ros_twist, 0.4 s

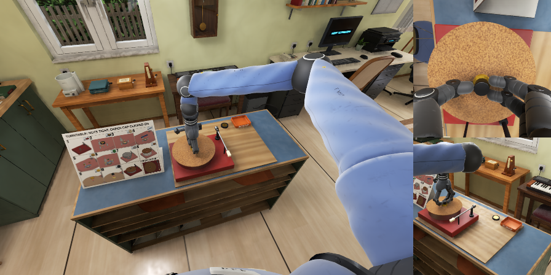R 742 -11 986, 0 -1 -100, 99 15 0, 25, tips 0 -27 159, 15 21 160, -15 21 160. Base. Head -7 46. Camera 139 -14 1679, 69 -8 -72, -12 -99 0

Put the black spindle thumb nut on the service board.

twist: {linear: {x: 0.000, y: -0.001, z: 0.000}, angular: {x: -0.01, y: 0.00, z: 1.61}}
gripper: {position: 0.022}
thumb: {thumb_x: 0.000, thumb_y: 0.004, thumb_z: -0.001}
index: {index_x: 0.000, index_y: -0.008, index_z: -0.001}
middle: {middle_x: 0.000, middle_y: -0.005, middle_z: -0.001}
cmd_vel: {linear: {x: 0.000, y: 0.000}, angular: {z: 0.000}}
head: {pan: 0.00, tilt: 0.00}
